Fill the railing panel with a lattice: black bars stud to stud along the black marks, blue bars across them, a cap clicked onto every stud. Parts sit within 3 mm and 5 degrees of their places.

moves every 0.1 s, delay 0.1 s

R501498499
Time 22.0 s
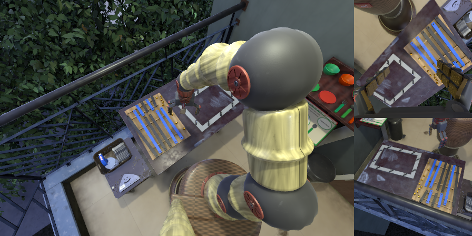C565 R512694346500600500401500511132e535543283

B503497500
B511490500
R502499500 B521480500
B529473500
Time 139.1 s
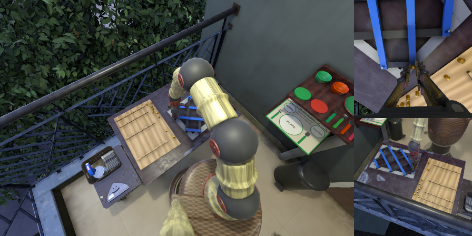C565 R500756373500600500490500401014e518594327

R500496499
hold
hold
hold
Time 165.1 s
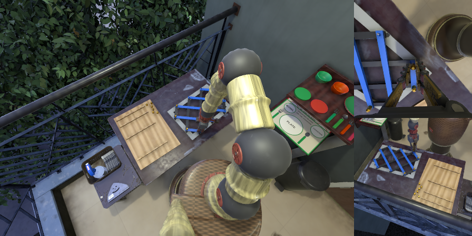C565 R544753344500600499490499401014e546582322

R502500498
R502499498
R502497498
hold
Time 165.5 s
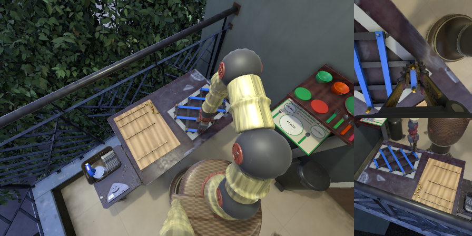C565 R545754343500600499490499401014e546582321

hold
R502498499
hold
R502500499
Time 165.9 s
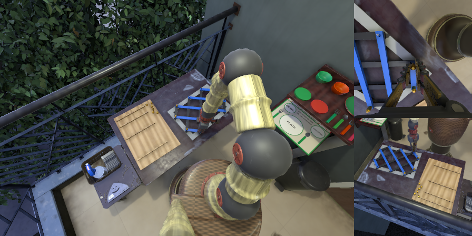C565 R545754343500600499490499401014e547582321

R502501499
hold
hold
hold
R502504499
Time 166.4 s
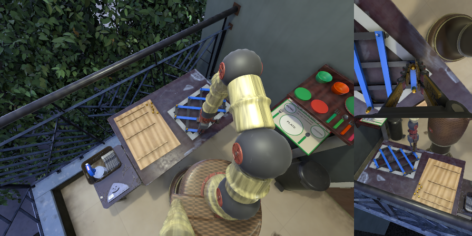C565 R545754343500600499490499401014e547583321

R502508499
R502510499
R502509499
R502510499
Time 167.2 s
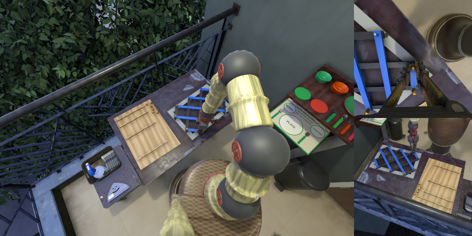C565 R545756344499600499490499400014e547584323

R502498499
hold
hold
hold
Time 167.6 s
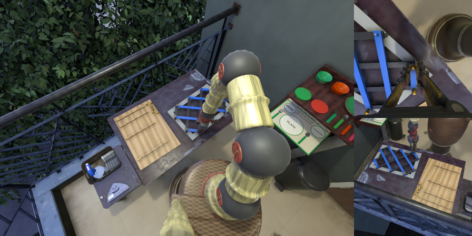C565 R545756343500600499490499401014e547584322

hold
hold
R502497499
R502496499
hold
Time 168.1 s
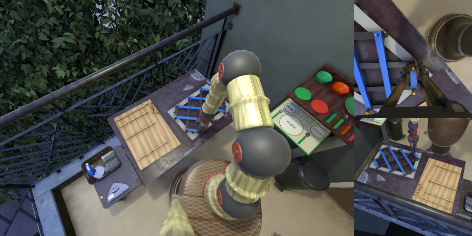C565 R545756343500600499490499401014e547584322

hold
hold
R502496499
R502494499
R502496499
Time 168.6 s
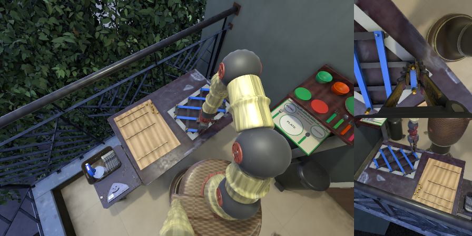C565 R545755343500600499490499401014e547583321

R502500499
R502502499
R502503499500500500510
R502501499500500500507
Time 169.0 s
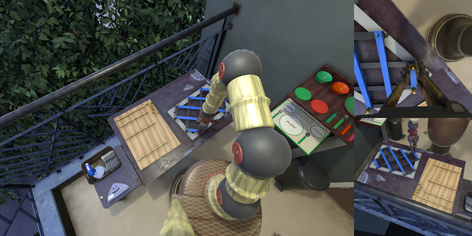C565 R545756343499600499490499401014e547584322

hold
hold
R501499499
hold
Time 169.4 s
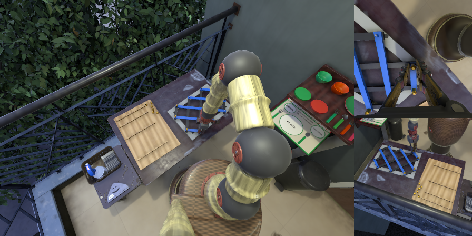C565 R545756343499600499490499401021e547584322

R500498499
R500493499
R500489498
R500489497
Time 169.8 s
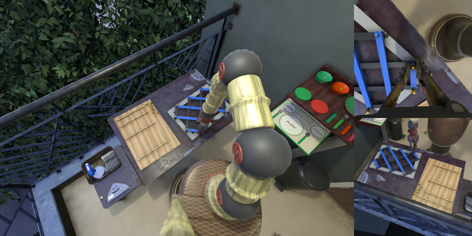C565 R545754343500600499490499401021e547582321

R501491496
R501494498
hold
hold
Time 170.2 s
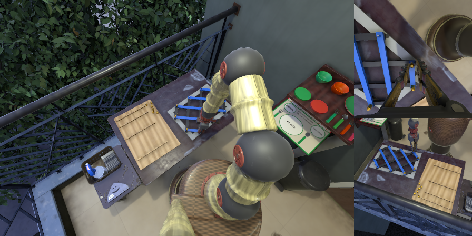C565 R545752342500600499490499401021e547580320

R500498499500500500479
hold
hold
R501499499
hold
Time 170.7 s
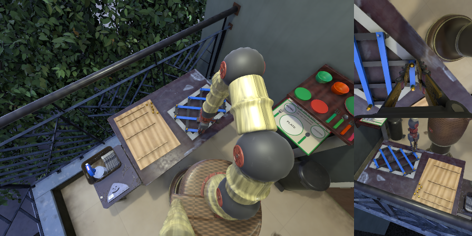C565 R545751342500600499490499400015e546580320

hold
hold
hold
R501499499
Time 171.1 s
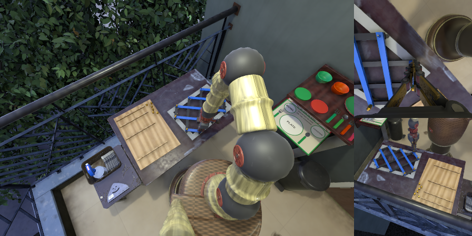C565 R545752342500600499490499401000e546580320

R501502499
R501507499
R500511499
R500514499
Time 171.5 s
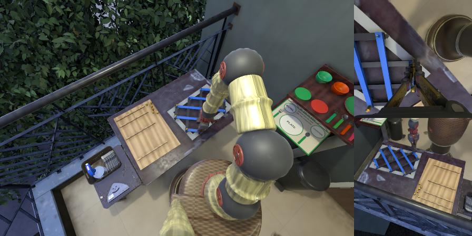C565 R545753342500600499490499401000e546582321

R501518499
R501520499
R501521499
hold
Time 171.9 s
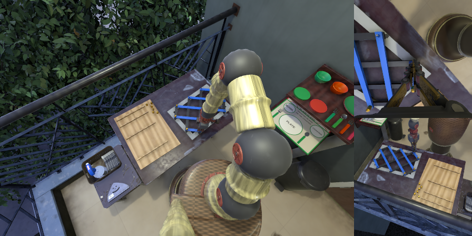C565 R545754345499600500490500401000e546583324

hold
R501500501500500500500
hold
hold
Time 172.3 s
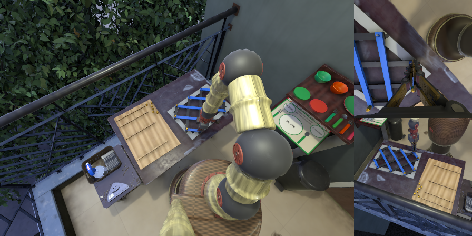C565 R545753344499600501490501401000e547582321

hold
hold
R500495497
R497488499
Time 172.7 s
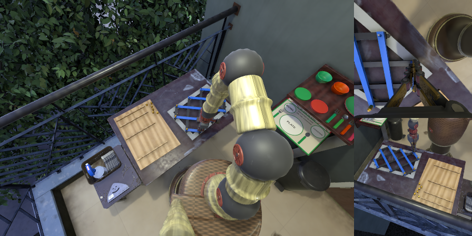C565 R545753343499600500490500401000e547581320

R485481507
R472480512500500500526
R462487517
R456494521
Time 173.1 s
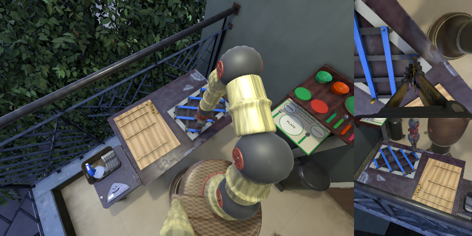C565 R536747347500600501490500401000e539577318

R454498522
R454498522
R454498521
R454498521
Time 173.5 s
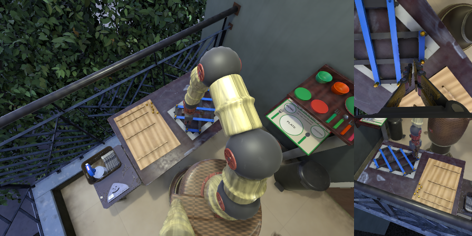C565 R517746356500600500490500401011e526580319

R454498521
R454498522
R454498522500500501500
R454498521
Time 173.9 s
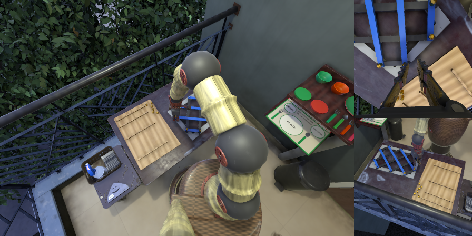C565 R497746366500600500490500401026e515585321

R454498521
R455498521
R457499521
R460501519
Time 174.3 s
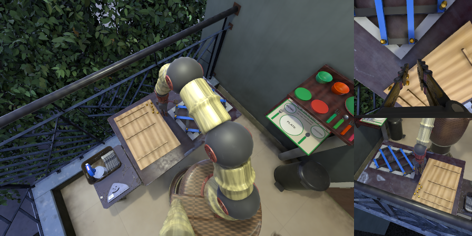C565 R477746376500600499490500401026e505592322

R470507514
R480511508
R491512503
R498509500
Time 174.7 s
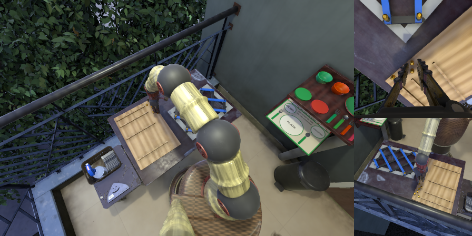C565 R465750381500600499490499401026e500600324

R502505499
hold
hold
hold
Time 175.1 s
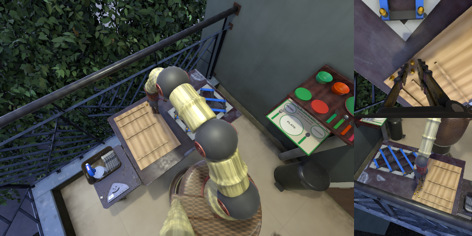C565 R465753382500600500490500401026e500602324

R500504500
R501510501
R501515500
R501515500500499500490
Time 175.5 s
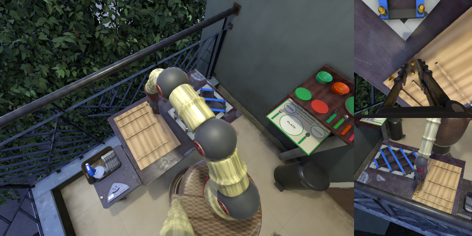C565 R465756382500600500490500401026e500605326

R501511499
hold
R500499499
hold
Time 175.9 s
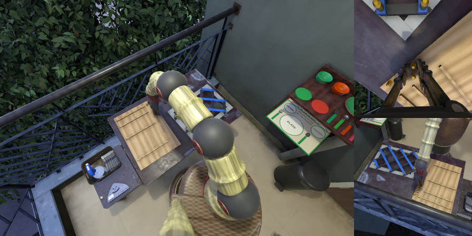C565 R465760382500600500491500400026e499608326

hold
R501498499500500500480
hold
hold
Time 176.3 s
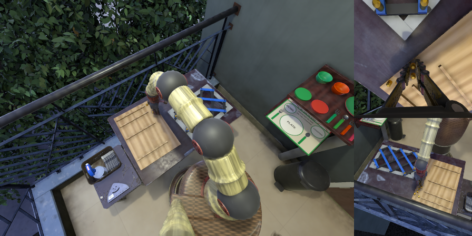C565 R465761382500600500491500400015e499608326

hold
hold
hold
hold
